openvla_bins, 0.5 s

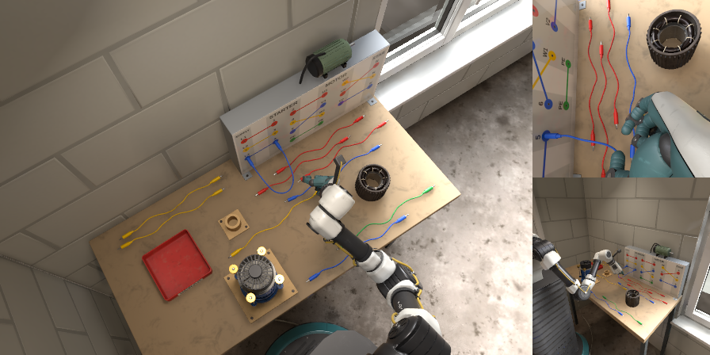R 134 0 1336, -66 -21 72, 74 -4 67, 11, tips 17 28 106, 17 66 108, 6 43 74, -10 41 66, -22 39 59. Base. Camera 1418, -5 -39 -92

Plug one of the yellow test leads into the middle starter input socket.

141 128 148 132 180 144 31 128 128 128 128 128 128 128 128 128 128 128 128 128 128 128 128 128 128
